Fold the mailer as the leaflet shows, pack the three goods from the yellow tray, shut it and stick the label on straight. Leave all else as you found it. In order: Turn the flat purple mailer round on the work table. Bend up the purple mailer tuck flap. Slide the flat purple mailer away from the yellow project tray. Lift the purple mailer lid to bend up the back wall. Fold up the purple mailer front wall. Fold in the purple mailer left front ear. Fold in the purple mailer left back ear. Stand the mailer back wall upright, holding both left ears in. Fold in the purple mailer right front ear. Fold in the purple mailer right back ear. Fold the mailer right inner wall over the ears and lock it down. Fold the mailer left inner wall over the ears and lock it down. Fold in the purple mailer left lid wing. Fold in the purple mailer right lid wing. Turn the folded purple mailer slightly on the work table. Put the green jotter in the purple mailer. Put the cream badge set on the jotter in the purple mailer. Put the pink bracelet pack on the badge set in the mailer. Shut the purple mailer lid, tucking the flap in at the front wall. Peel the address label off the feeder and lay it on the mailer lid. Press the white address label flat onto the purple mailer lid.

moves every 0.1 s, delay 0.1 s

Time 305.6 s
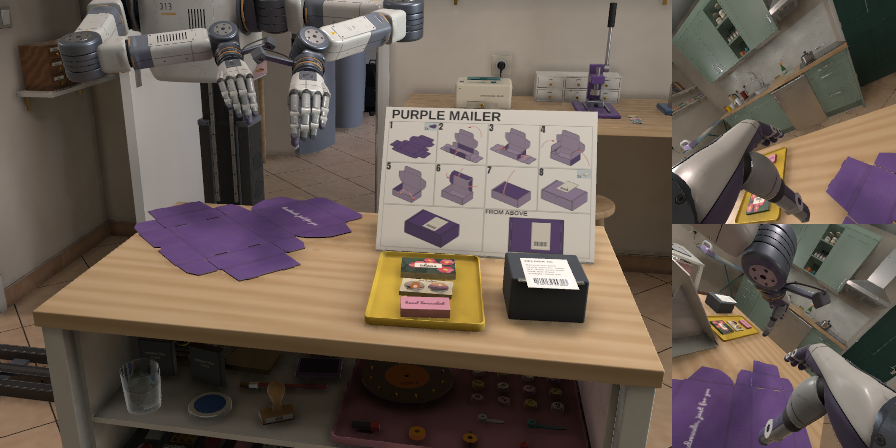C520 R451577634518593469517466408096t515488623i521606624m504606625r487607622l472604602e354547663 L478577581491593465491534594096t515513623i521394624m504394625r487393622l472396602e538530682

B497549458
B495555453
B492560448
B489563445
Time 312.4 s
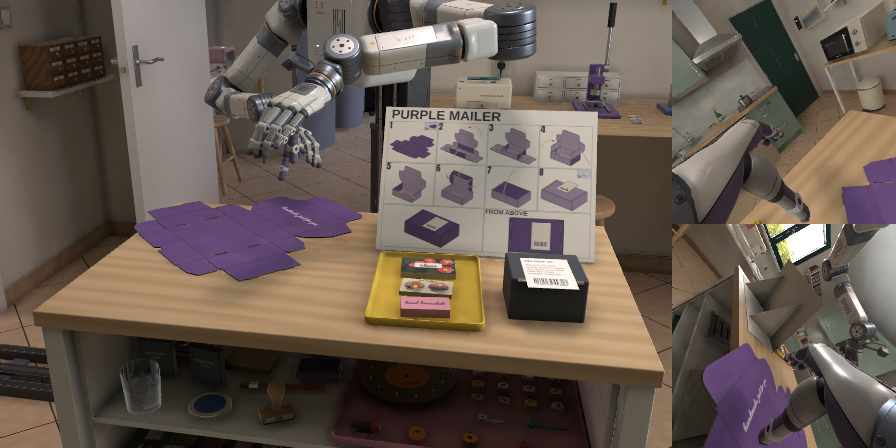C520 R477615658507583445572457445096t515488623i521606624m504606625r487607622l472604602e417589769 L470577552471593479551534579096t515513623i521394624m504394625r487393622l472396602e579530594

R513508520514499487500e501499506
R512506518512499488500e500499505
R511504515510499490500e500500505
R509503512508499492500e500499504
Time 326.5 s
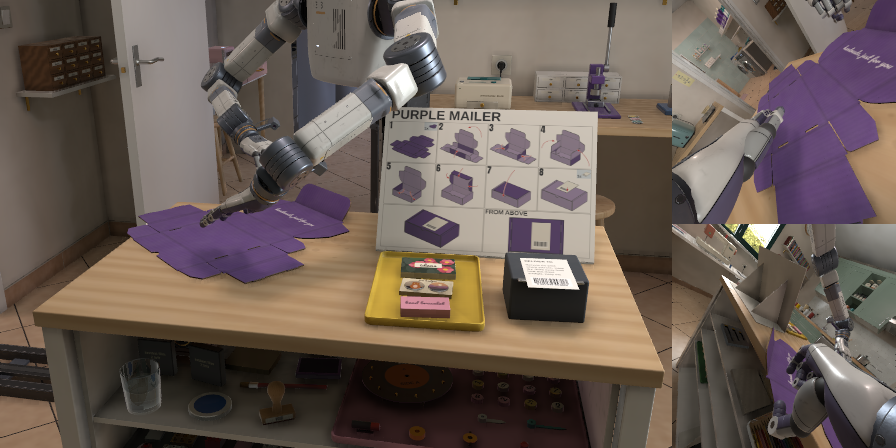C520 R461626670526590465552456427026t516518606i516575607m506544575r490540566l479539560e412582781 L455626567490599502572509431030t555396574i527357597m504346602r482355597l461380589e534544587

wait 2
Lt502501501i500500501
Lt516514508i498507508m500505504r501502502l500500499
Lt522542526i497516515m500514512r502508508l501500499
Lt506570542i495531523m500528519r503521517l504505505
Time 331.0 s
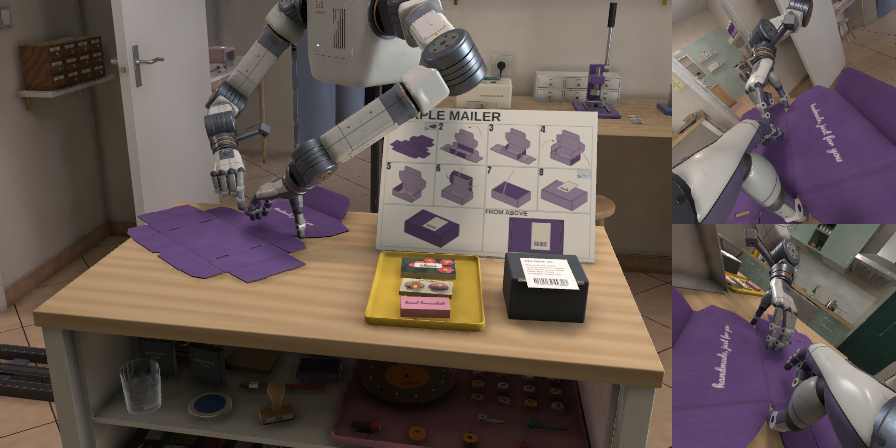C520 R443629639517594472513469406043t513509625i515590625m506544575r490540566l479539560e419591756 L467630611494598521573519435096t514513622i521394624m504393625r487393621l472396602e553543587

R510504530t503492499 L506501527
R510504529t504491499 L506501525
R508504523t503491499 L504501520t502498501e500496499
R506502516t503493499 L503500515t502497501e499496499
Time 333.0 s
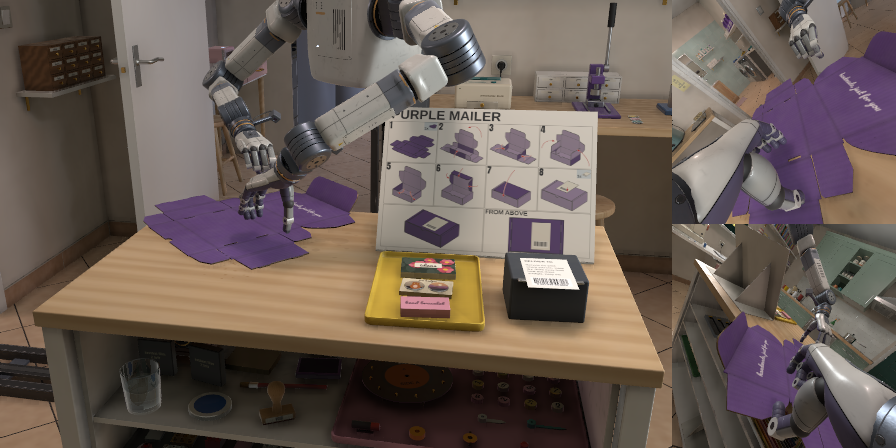C520 R457625675523591466544459420027t516517607i516575607m506544574r490540566l479539560e412578787 L462625593491599508573512433071t515495624i521411625m504408625r487409621l472407608e550540586

R516505532495485501500t500501499 L486504453494499502500t500502500i500499500e481503500
R510503520497490501500 L491503471496499501500e486501500
Rm500500501
Rl500499500
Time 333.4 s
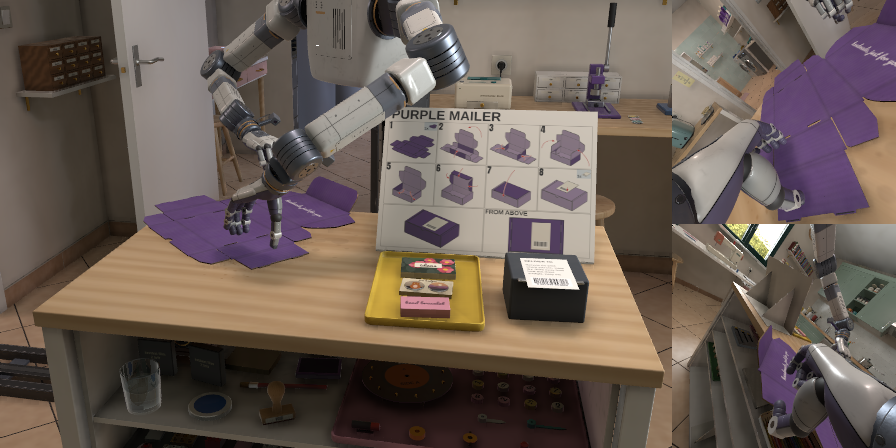C520 R461626684527590465555456429026t516518606i516575607m506544574r490540566l479540560e411574792 L458626580490599502574509433073t515497624i521410625m504409625r487409621l472408608e545541586

L501500500
Li500499500l501501501
R500500500 Lt516493501i500490499m500497500r500499500
Lt544467494i502476494m500485500r499491499l499498499
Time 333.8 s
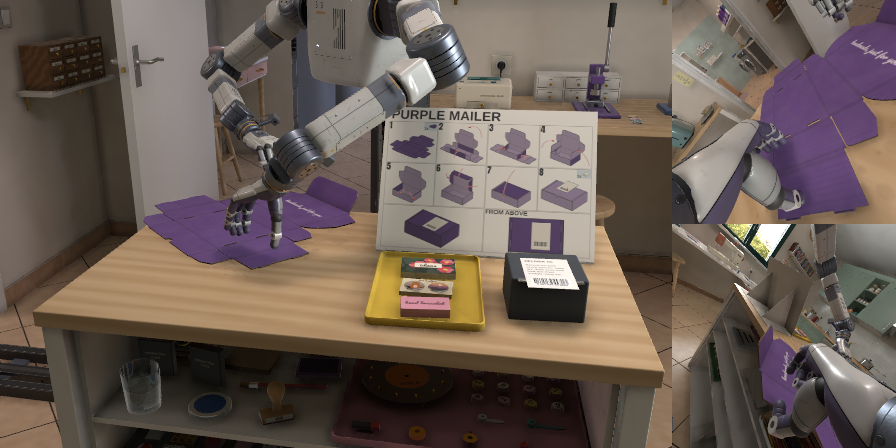C520 R462626684527590465555456429026t516519606i516575607m506544575r490540566l478539560e411574792 L458626580490599502574509433074t519496625i521407625m504408625r487409621l473408608e545541586

Lt555442478i504460482m500464496r498471494l495488494
Lt537425460i504465480m500447480r497462488l491478487
Lt499429455i503473480m500457478r496461479l490474482
Lt485454469i502486487r497475482l492479483
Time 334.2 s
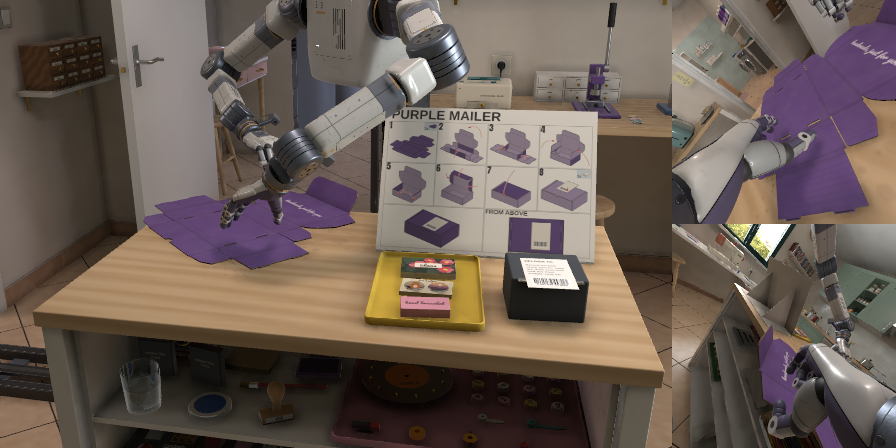C520 R462626684527590465555456429026t516519606i516575607m506544575r490540566l478539560e411574792 L458626580490599502574509433051t577430596i525367607m504361615r485375613l467395602e545541586

Lt484479486m500492492r498488490l495488489
Lt492493496r499495495
R501503499 L500504500t495498500l499498497
R504514497 L500522500i500499499l500500499
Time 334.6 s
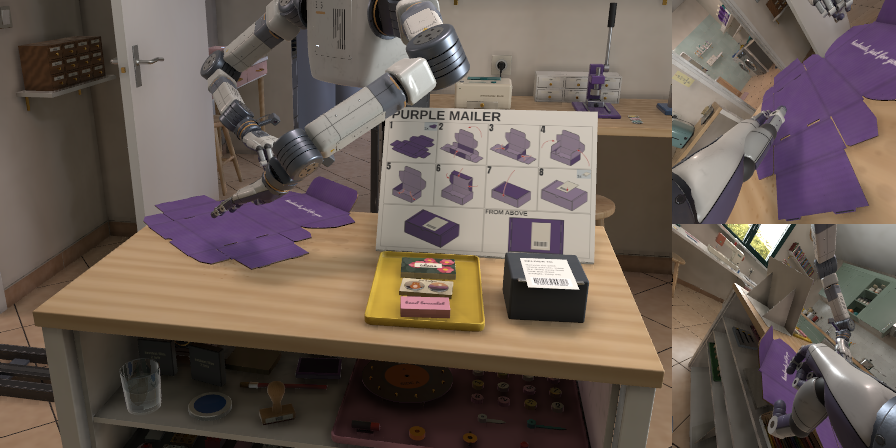C520 R462626684527590465555456429026t516519606i516575607m506544575r490540566l478539560e411574792 L458626580490599502574509433030t558397574i527357597m504347602r482356598l461380589e545541586

R506525494 L500540500t498499500
R506527493 L500539499l499497496
R507523492 L500528499
R512513486 L500518500
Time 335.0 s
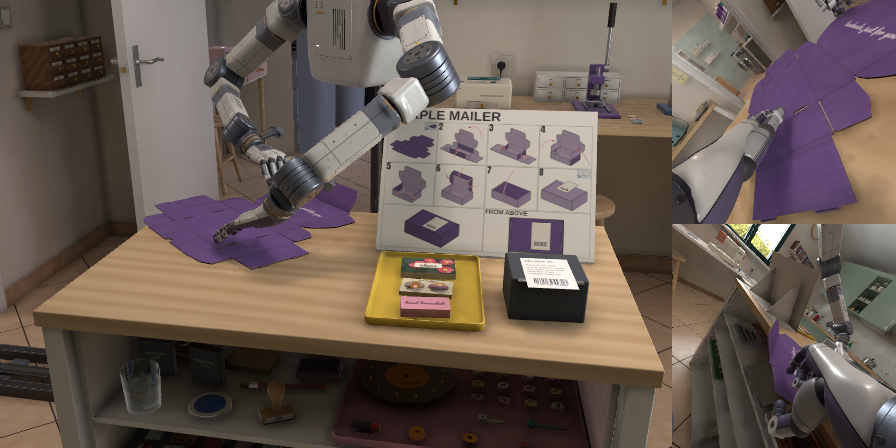C520 R464636681527590466555456429026t516519606i516575607m506544575r490540566l478539560e413579789 L458639580490599502574509433030t556396574i527356597m504347602r482355597l461381590e541549588

R516504479 L501515500t501500500
R511500483 L501512501
Lt499500500m501502503
Lt497499500m501503504
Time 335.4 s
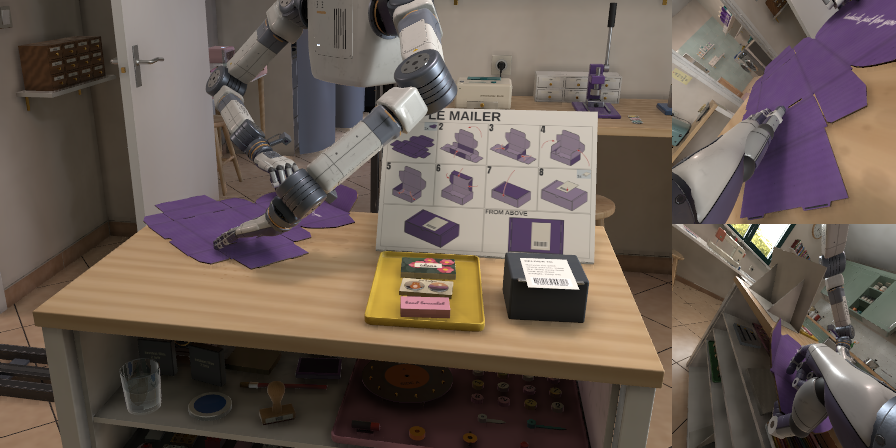C520 R469638675527590466555456429026t516518606i516575607m506544575r490540566l478539560e415584782 L458643580487599504574512434034t557397574i526354593m504342596r482354596l461380589e540553589

Li501503504m501504505r501502502
Lt499500500i501504504m501505507r501502503
Li501505505m501506507
R499497498501502500500 Lm501507508r500503503
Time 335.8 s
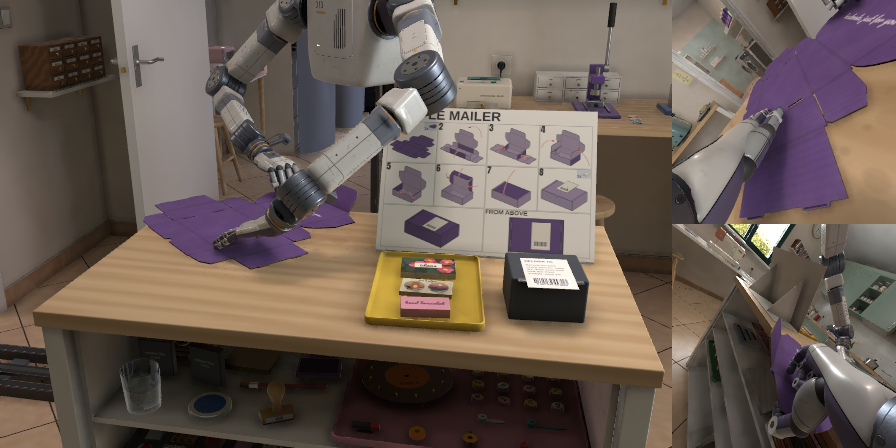C520 R469638675527590465555456429026t516518606i516575607m506544575r490540566l478539560e415584782 L458643580486599504574513434033t555396574i527354594m504343597r482354596l461380589e540553589

R498490497502507501500 L501506500m501507509
R497484496502511502500 Li501504505m501507509r500502502
R497483496502512502500 Li501504505m501509510
R496484495503512501500 Lm501510510r500502503
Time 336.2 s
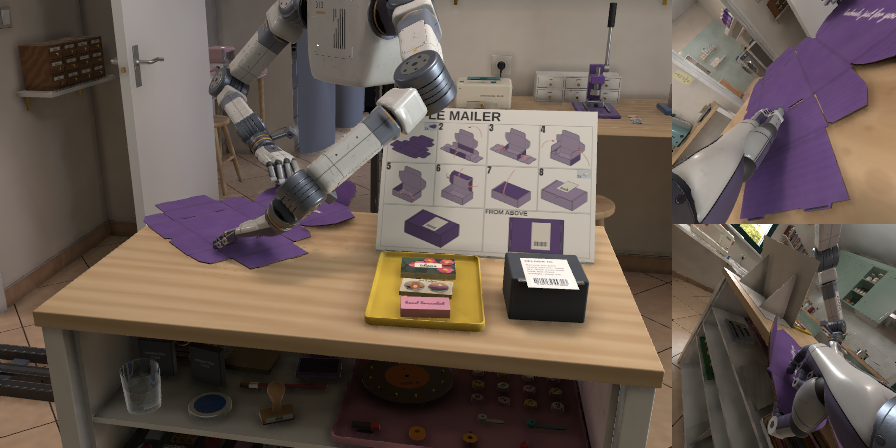C520 R468632674520591465546459421026t516518606i516575607m506544575r490540566l478539560e419587785 L458643580486599504574513434032t555396574i527355595m504344599r482355597l460380589e540553589

R495485495503512501500 Li501504505m501510510
R495486496503511501500 Li501505506m501510511
R495487497503511501500 Lm500508510
R495488496503511502500 Lm500509510r500501501
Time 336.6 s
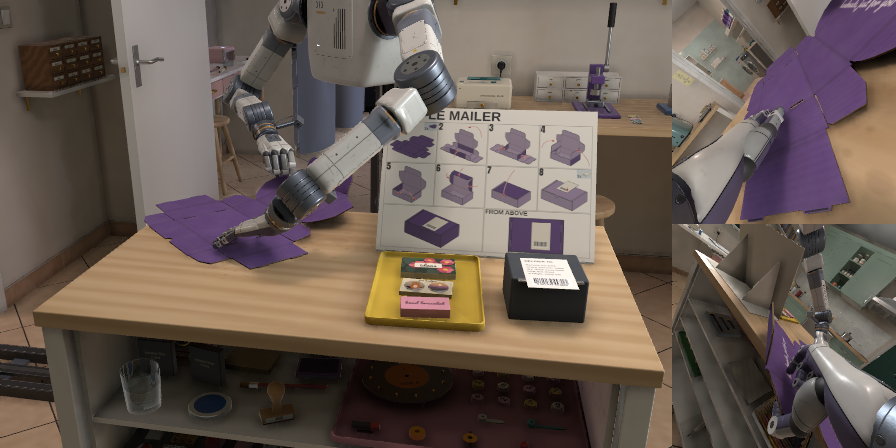C520 R466627673514593466535463414026t516518607i516575607m506544575r490540566l478539560e426591788 L458643580486599504574513434031t555396574i527356596m505345599r483356598l460380588e540553589

R494487496503511502500 Li500505505m500510511
R494487496503511501500 Lm500509510
R494488496503511501500 Lm500510511
R493488496502511501500 Lr500501500
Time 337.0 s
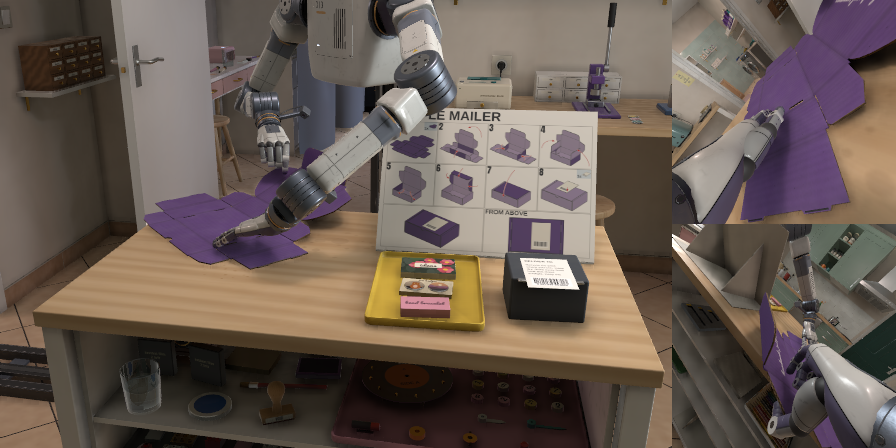C520 R464621671506595468519467407026t516518607i516575607m506544575r490540566l478539560e436597788 L457642580486599505574514434031t555396574i527356596m504345600r483356598l460380588e540553589

R492488496502510501500 Li500505506r500500499l500498497
R492488495503510502500t500501499
R492487494503510502500
R490486493503512501500 Lm501511511r500499500
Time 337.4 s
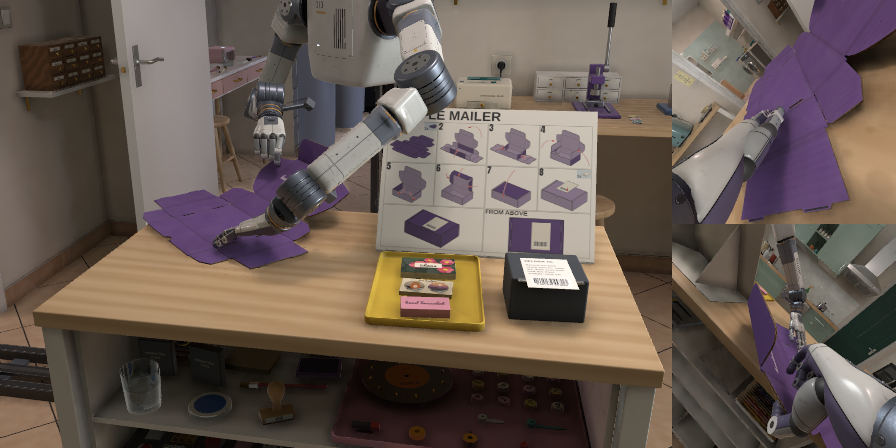C520 R461617670500595470507470405026t517518607i516575607m506544575r490540566l478539560e440600785 L457642580486599505574514434031t555396574i527356596m504345600r482356598l461380589e540553589

R487483492504515501500 Li501505506r500499500
R485482491505515501500 Lm501512512
R486484491504513501500 Li501505505m501513513
R488488492503511501500 Lm501514513
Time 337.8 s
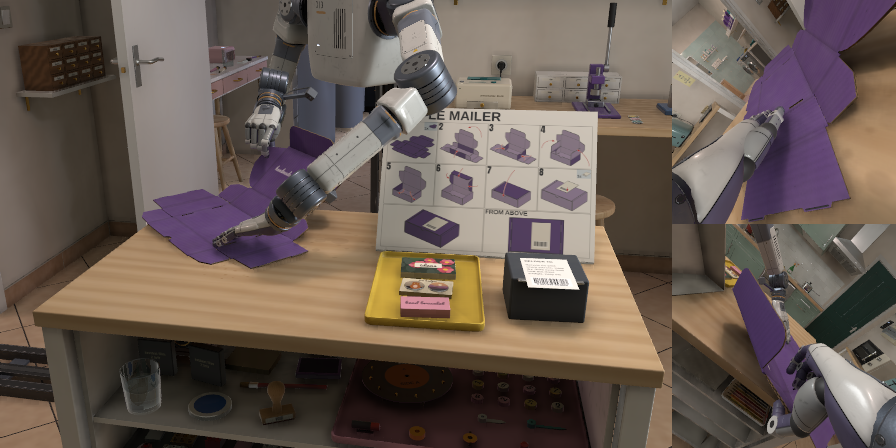C520 R455610668494597476488475404026t517518606i516575607m506544575r490540566l478539560e446605777 L457642580486599505574514434031t555396574i527356597m504345600r482355597l461380589e540553589

R489489493503510501500 Li501504504
R488489493503510501500 Li501505505m501514513
R487490492504511501500t499502499 Lm501514513
R486490492504511500500 Lm501514514
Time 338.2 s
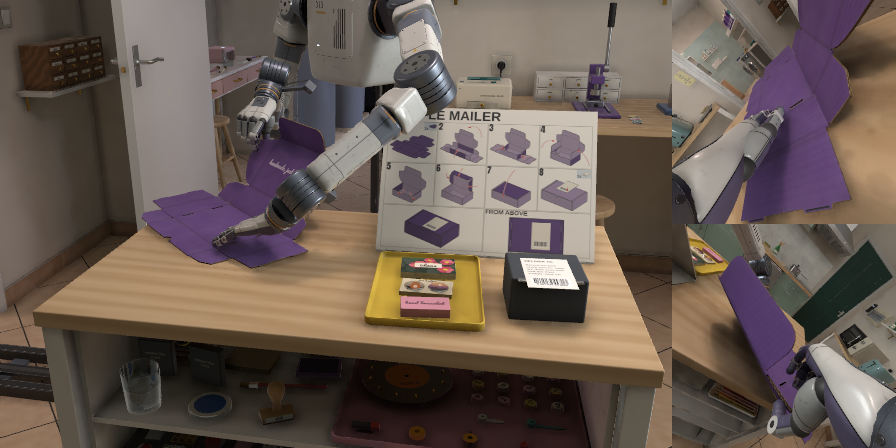C520 R449604665488598482471479407026t517518606i516575607m506544575r490540566l478539560e450608764 L457642581485599505574514434030t555396574i527357597m504346600r482355598l461380589e540553589

R486490491503511500500e494499474 Lm501515514
R481489488504511500500t499501500e476492471
R472485482505511500500e458482464
R464484477504511500500t501500500e452475465 Lm502515515
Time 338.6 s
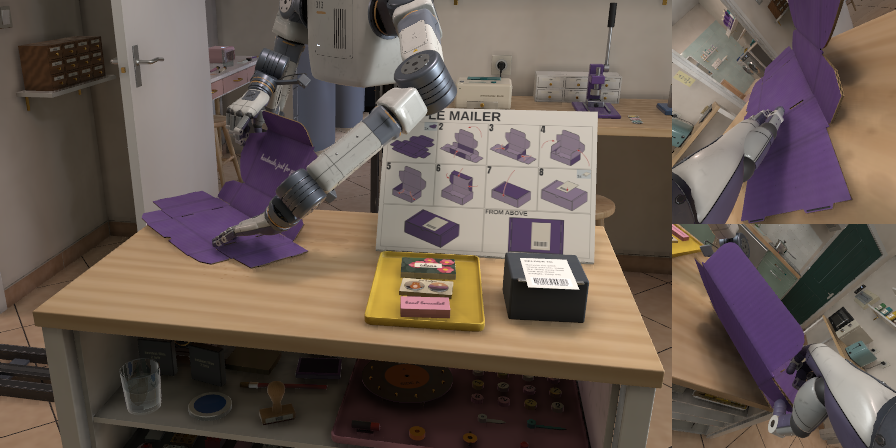C520 R441599660486598489456484412025t516519606i516575607m506544575r490540566l478539560e441604751 L457642581486599505574514434030t555396574i527357597m504346601r482355598l461380588e540553589

R460486475501512501500t500500499e462477472
R468491480500509501500e476483482 Lm502516515
R484495489e489492491 Li500504505m501515515
R495499496500501500500t501500500e497498498
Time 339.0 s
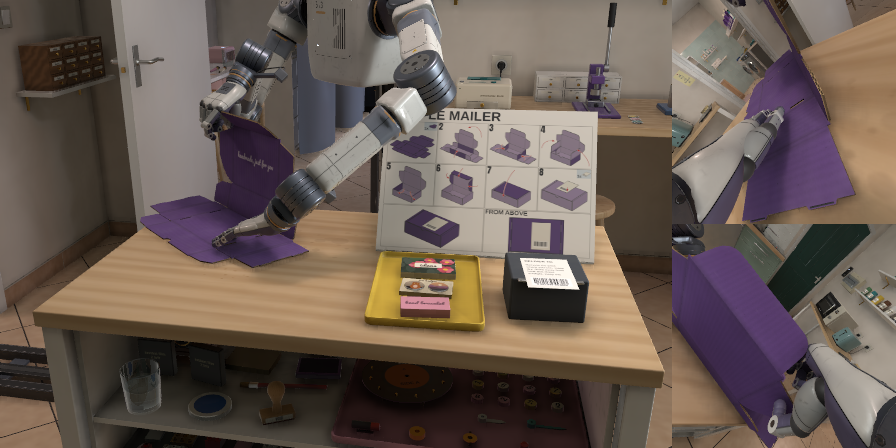C520 R429595653484598492446484417025t516519606i516575607m506544575r490540566l478539560e430597743 L457642581486599505574514434030t555396574i527357597m504346601r482355598l461379588e540553589

R499501499t500500501e500500501 Lm501516515
Re500500501 Li500504504m501515514
Li500503503m502516514
Lm502515514
R491501493500503500500t500500499
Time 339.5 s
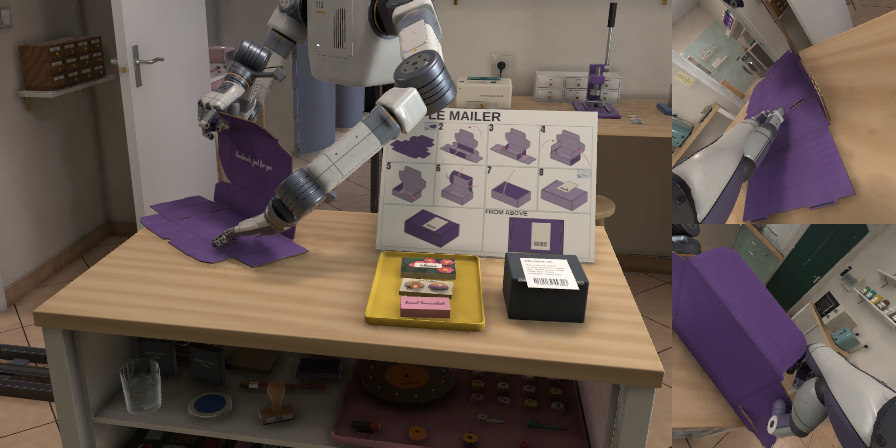C520 R429595653484598492446484418025t517519607i516575607m506544575r490540566l478539560e430597743 L457642581485599505574514434030t555396574i527357598m504346602r482355598l461379588e540553589

R475502484499507501500
R464504477497507503500
R461507474494502505500t501500500 L504509498497501495500m502516515
R463511475492498506500 L504509498i500503503
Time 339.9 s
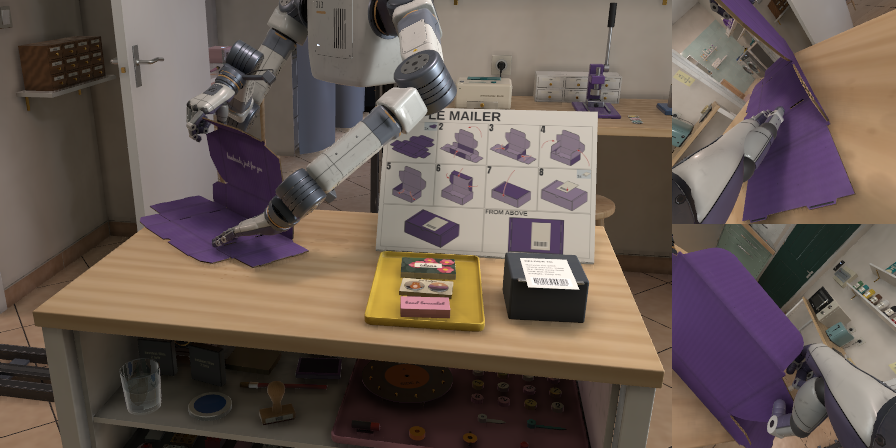C520 R421595647482598491440482422026t517519606i516575607m506544575r490540566l478539560e429596740 L457642581486599505574514434030t555396574i527357597m504346601r482355598l461379588e540553589

R466515477491497507500
R469519478491497507500e495499510
R472523480492497506500
R477521484493497505500 Lm503517515
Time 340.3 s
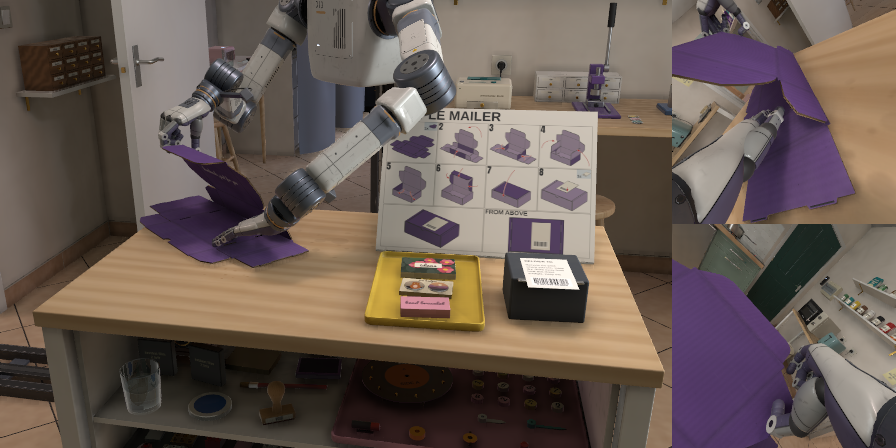C520 R405602635473593477446465423026t518518606i516575607m506544575r490540566l478539560e426595743 L457642581486599505574514434030t555396574i527357597m504346601r482355598l461379588e539553589

R486516489 Ll500501500
R492510494498499502500 Lm503517516
R497505497499500501500 Li500502503l499498497
R504497502501501499500 Ll499496495
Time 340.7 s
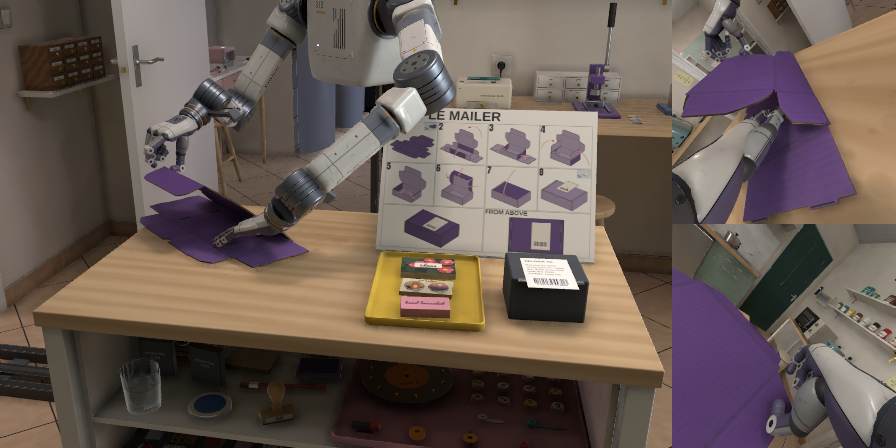C520 R399607631470591472449459424026t518518606i516575607m506544575r490540566l478539560e426595744 L457642581486599505574514434030t555396574i527357597m504346601r482355598l461381590e539553589

R514485509504502497500 Li501502502
R524477515507502495500 Li500503503m503518516
R532476520509503493500
R536480523510503492500e502499490 Li500502502
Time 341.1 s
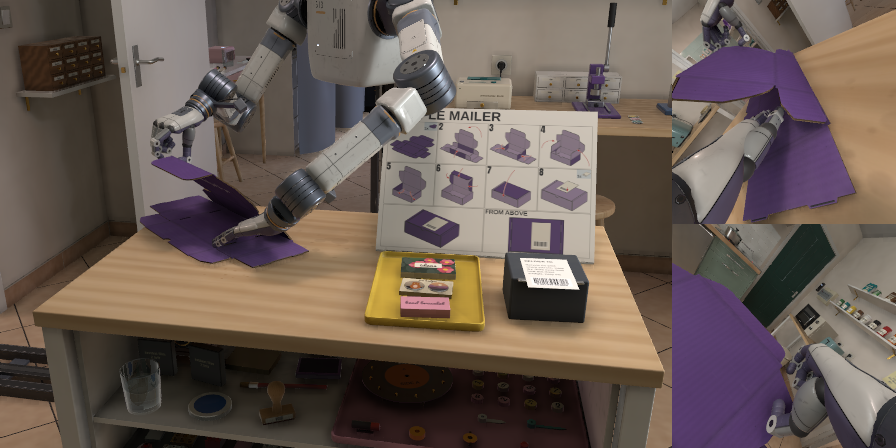C520 R405602636473593477446465424026t518519606i516575607m506544575r490540566l478539560e426595743 L457642580486599505574514434030t555396574i527357597m504346601r482355598l461380589e539553589

R539486525510503492500e504501490
R539492525509501493500e506503495
R538497522506496496500 Lm503518516
R527500524503493498500t499500500 L504498499
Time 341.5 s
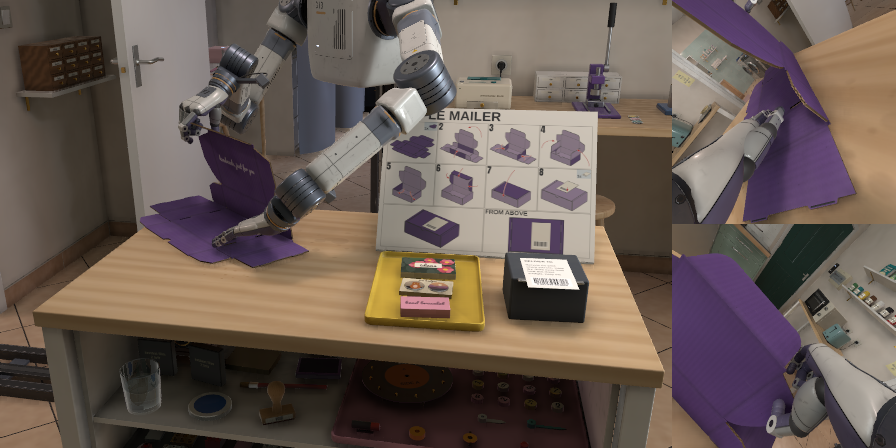C520 R421595647482598490440481422026t518519606i516575607m506544575r490540566l478539560e428596741 L457642581486599505574514434030t555396574i527357597m504346601r482355598l461380589e540553589

R507503530502494499500 L504479500
R487505533 L501468505496504495500i500499500
R475505533500500500500t499500500 L497468514496509495500i500498498m501511508
R471507524500499498500 L494474524497514496500m498492494
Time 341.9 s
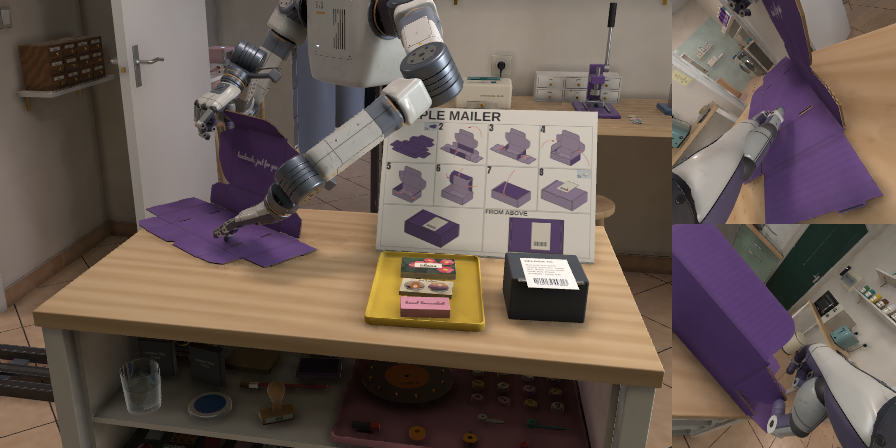C520 R423596661484598491446484417026t517519606i516575607m506544575r490540566l478539560e427597756 L458633582490599502571509430021t555396574i527357598m507364617r482355598l461380588e542546587

R473511510501494495500 L494480528498516496500m498487490
R476514500502489493500 L494484530498517496500m498487489
R476514498502488492500 L493485530498517496500m499492492
R481510499501491494500 L493484531498517496500m499494494e482490500
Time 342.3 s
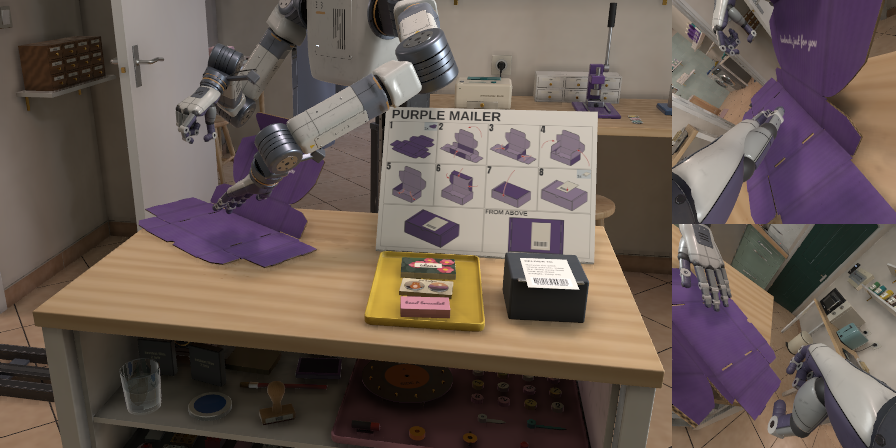C520 R412601665492599492454489412026t516519606i516575607m506544575r490540566l478539560e422594764 L455625594496600500553503415027t555396574i527357597m505351607r482355598l461380588e538542586

R490505500500495497500 L493484532498517496500e478487500
L495488524499514497500e482491501
R501500500 L498494512m500499498
Lm500498498
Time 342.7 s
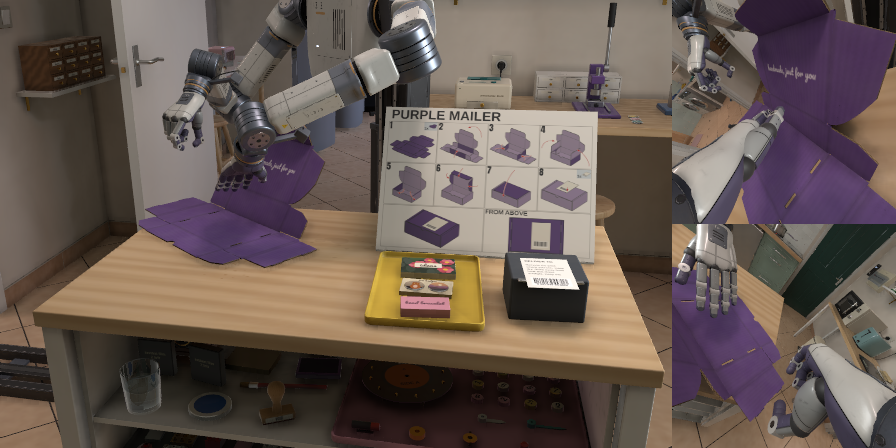C520 R408603665497600492459492409026t516519606i516575607m506544575r490540566l478539560e420592765 L452619605500600498534498406030t555396574i527357597m504346602r482355598l461379588e531538586

L501501499500500500500m500499499
Lm500501501
Lm500501501
hold
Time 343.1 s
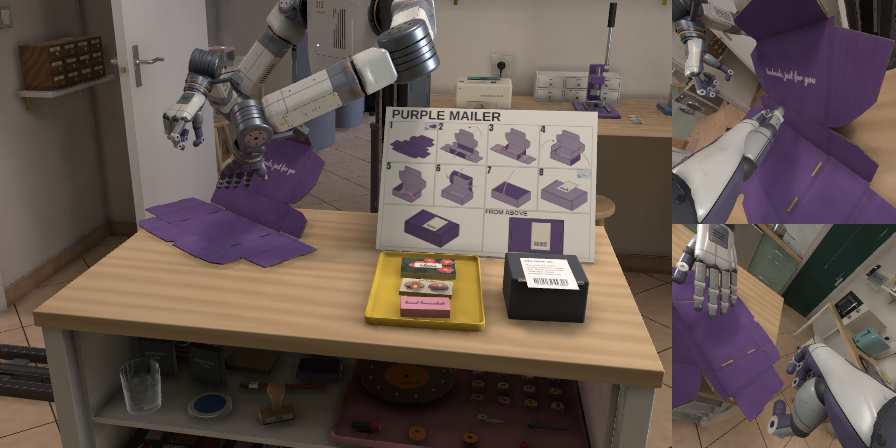C520 R409603664496600492459492409026t516519606i516575607m506544575r490540566l478539560e421593765 L453619605500600498534498406030t555396574i527357597m504346601r482355598l461379588e531538586

Lm500501500
R501500500 Lm500501500
R501500501
Lm500499500
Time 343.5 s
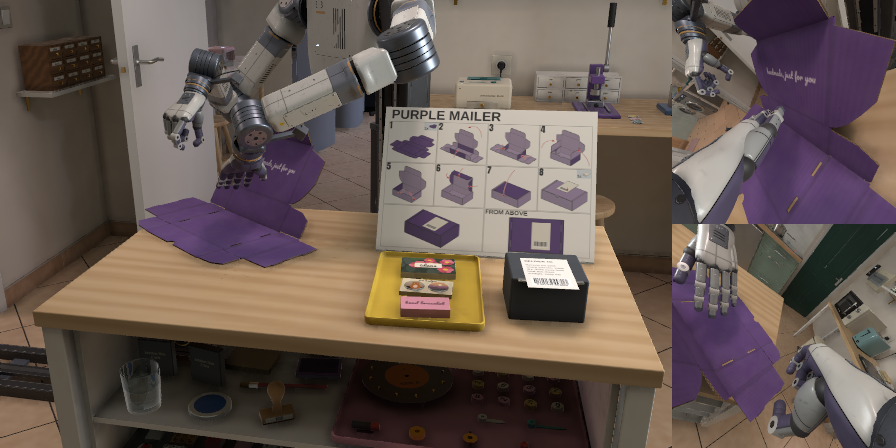C520 R409603664496600492459491409026t516519606i516575607m506544575r490540566l478539560e421593765 L453619605500600498534498406029t555396574i527357597m504347602r482355598l461379588e531538586

hold
Ll500501500
hold
R500495500e498494501 L500495500m500500499l499497497e500495500
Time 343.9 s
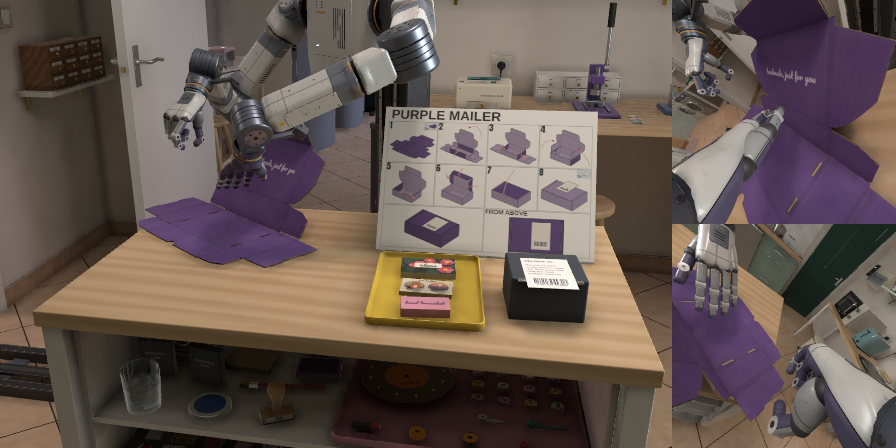C520 R409603665496600492459492409026t516519606i516575607m506544575r490540566l478539560e421593765 L453619605500600498534498406030t555396574i527357597m504346602r482355598l461381590e531538586

R500488500e498486501 L500487501e500487500
R500482500e500481501 L500482501m500500499l499496495e500482500
R500483500e501482501 L500483500e499483500
R500489500e500489501 L500489500m500500501l500501500e499489500
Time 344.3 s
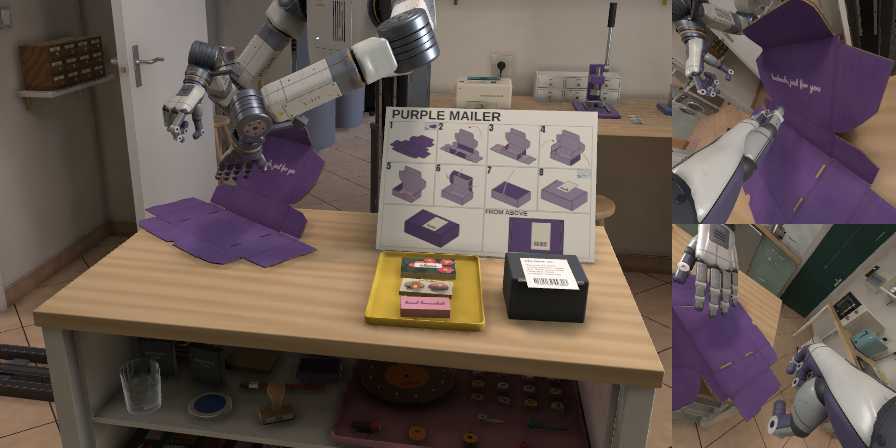C520 R409596665496600492459491409026t516519606i516575607m506544575r490540566l478539560e420586766 L453612605500600498534498406030t555396574i527357597m504347601r482355598l460379588e531531586

Ll500501501
Ll500497497
hold
Lm500500499
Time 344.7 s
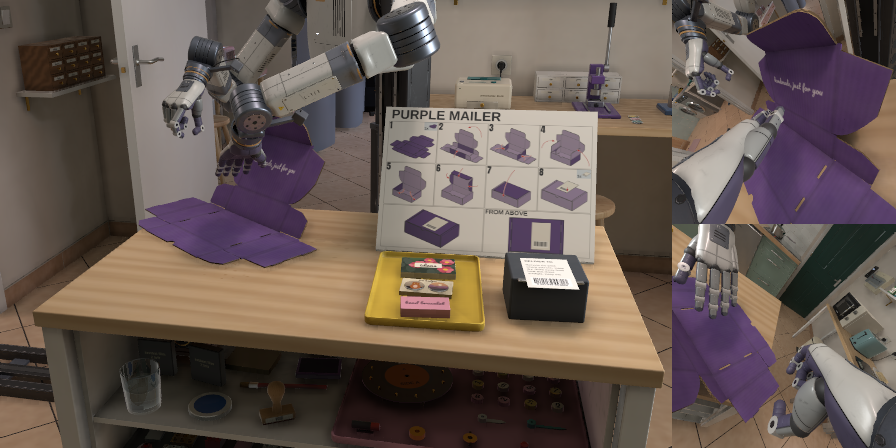C520 R409596665496600492459492409026t516519606i516575607m506544575r490540566l478539560e420585766 L452612605500600498534498406030t555396574i527357597m504346602r482355598l461379588e531531586

Ll500500499
Lm500500499 B503497505
B510489519
Ll499498497 B517480535
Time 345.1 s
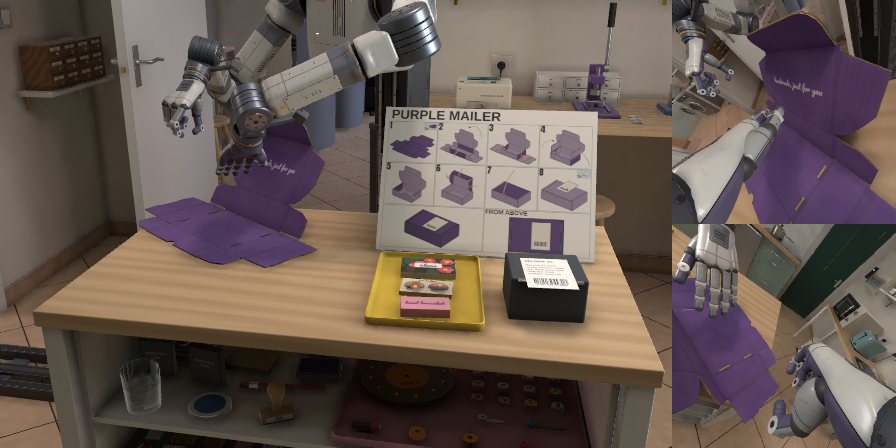C520 R409595664496600492460491409026t516519606i516575607m506544575r490540566l478539560e419585765 L453611604500600498535498406030t555396574i527357597m504347601r482355598l461380589e531530586

Ll499497496 B520476542
B517478537
B509487521
hold
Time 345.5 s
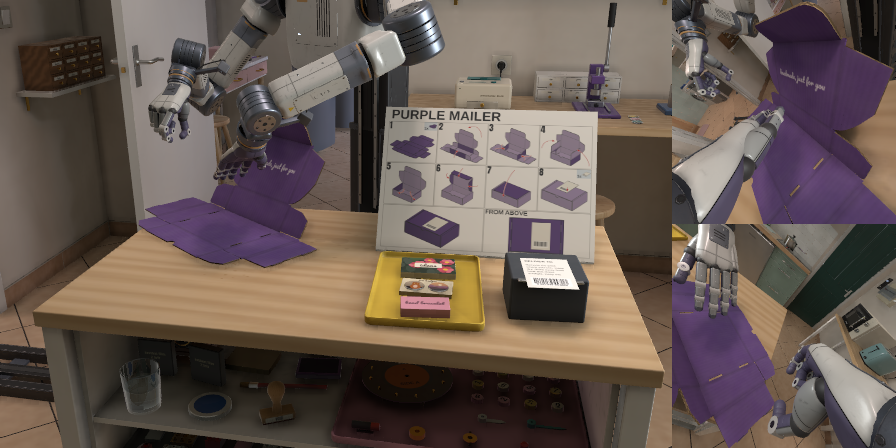C520 R403596654498600492471492405026t516519606i516575607m506544575r490540566l478539560e402585755 L454612600501600498545498411030t555396574i527357597m504347601r482355598l461380589e535530591

hold
L503500499
hold
hold
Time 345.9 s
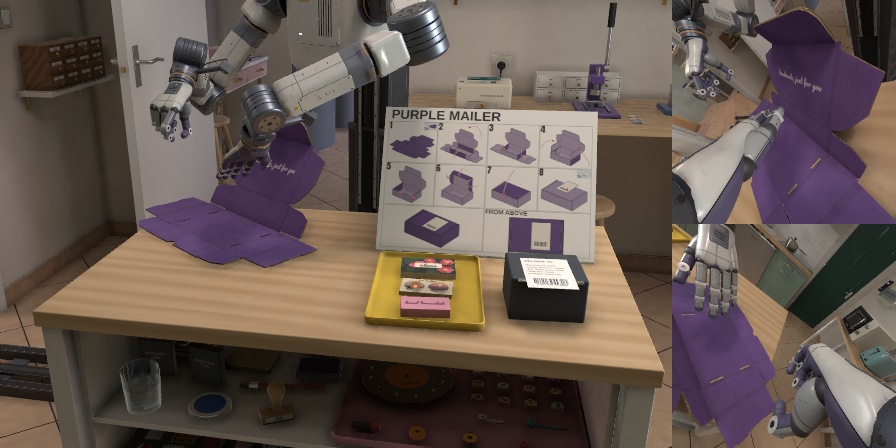C520 R405595654497600492471491405026t516519606i516575607m506544575r490540566l478539560e403585755 L456611600500600498545498411030t555396574i527357597m504347601r482355598l461380589e535530591

hold
hold
hold
hold
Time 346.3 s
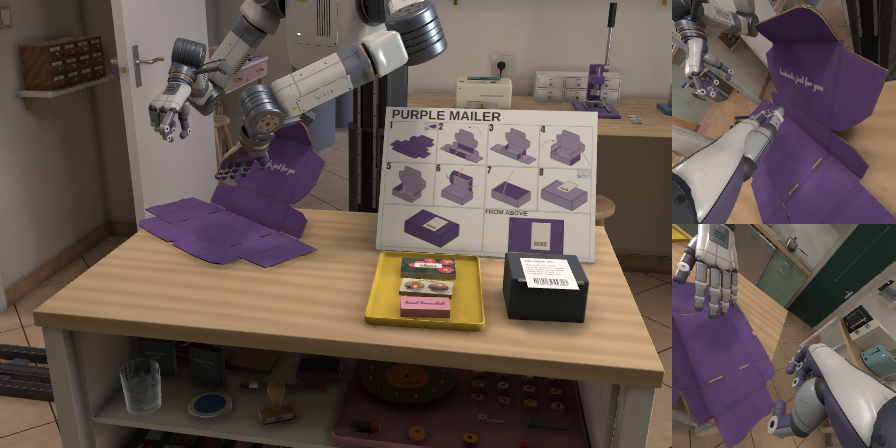C520 R404596654497600492471492405026t516519606i516575607m506544575r490540566l478539560e403585755 L455612600500600498545498411030t555396574i527357597m504347601r482355598l461380588e535531591

hold
Lt501500501m500500501
Lt515512507i497506507m500511510r500503503
Lt523538524i493519517m499557525r501534521l501510508
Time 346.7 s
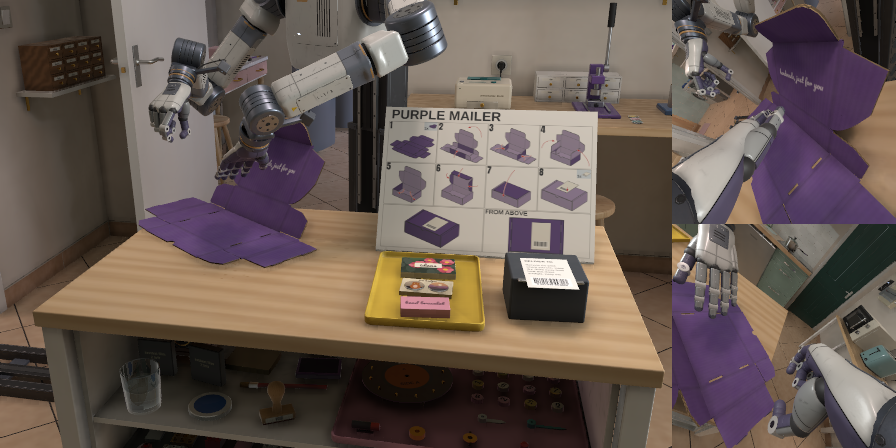C520 R404596654497600492471492405026t516519606i516575607m506544575r490540566l478539560e403585755 L455612600500600498545498411030t559399576i526358598m504349604r482356598l461379588e535531591

Lt509568541i490531523m500597501r505583513l508549516
Lt470587543i492530518m502591466r507596472l516576492
Lt441581526i496520510m503550450r506566451l515566462
Lt449551508i498509504m502514468r503522458l517528456
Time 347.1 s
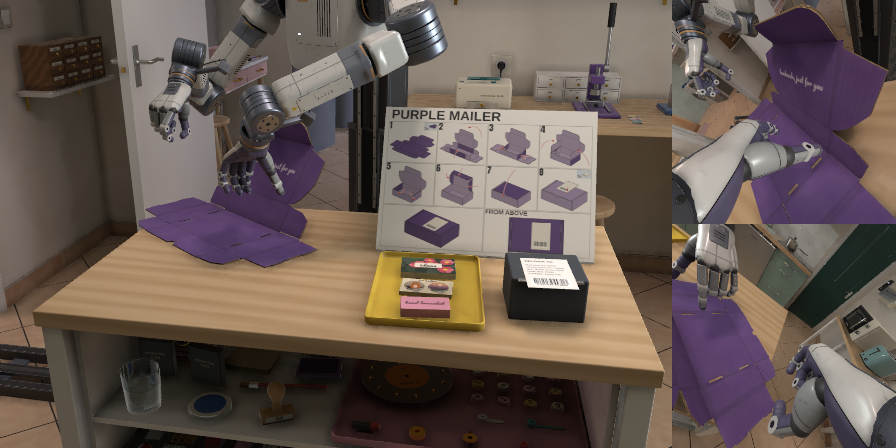C520 R404596654497600492471492405026t516519606i516575607m506544575r490540566l478539560e403585755 L455612600500600498545498411040t557475622i516389621m505451595r489452596l466451595e535531591

Lt472524498l506504479
Lm500501497r500500493l501500493
Lt496503499m500500499l500499497
R499504494501499500500 L500504502t497489501i500508502
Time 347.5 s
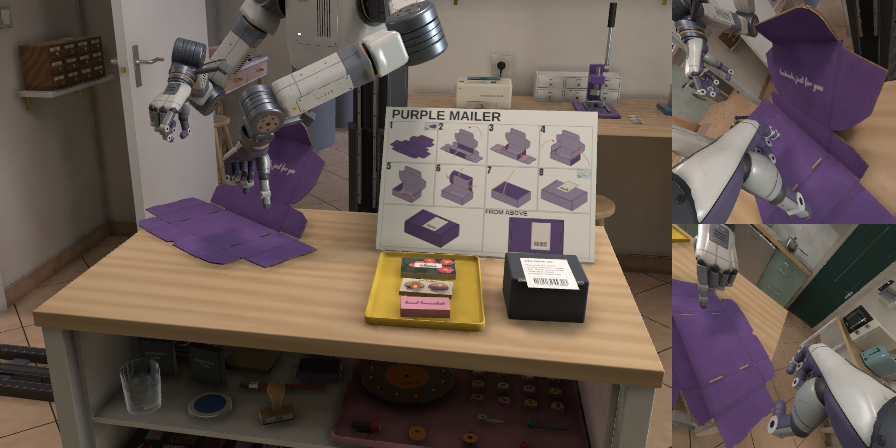C520 R404596654497600492471492405026t516519606i516575607m506544575r490540566l478539560e403585755 L455612600500600498545498411071t517512623i515394624m506457575r490460566l479461561e535531591

R497516476503497501500 L499518506t498489501i500511502
R496526459505494502500 L497531511500501500500t499488500i500512501
R495532452506493503500 L497537512t500496500i500505500
R495533451505493503500 L497534511500501500500t500497500i500504500e488516504
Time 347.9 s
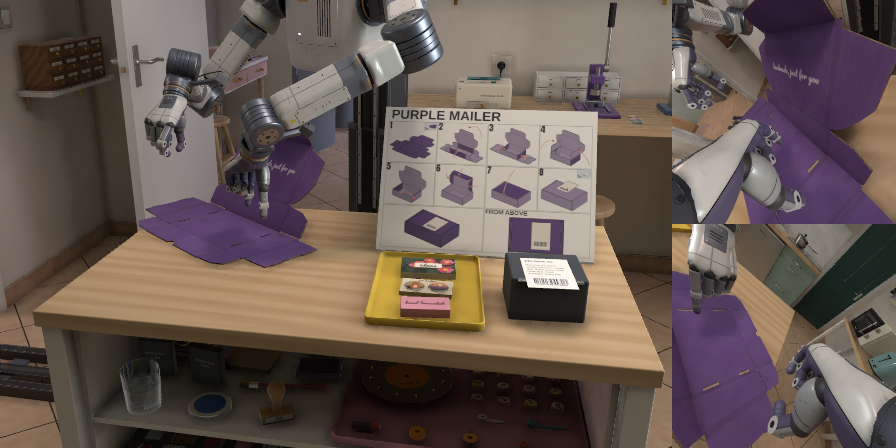C520 R403605640495600498478497403026t516519606i516575607m506544575r490540566l478539560e404584743 L454622604501600498544498410052t515499624i515407626m506457575r490460566l478461560e532536592

R495533452505493503500 L499527507t500495500i500504500m500500499e491513504
R495532454505494503500 L500519502500500500500t500499500i500501500e493510503
R496534453505494503500 L501515500
R496535453505493503500 L500512500i500499500
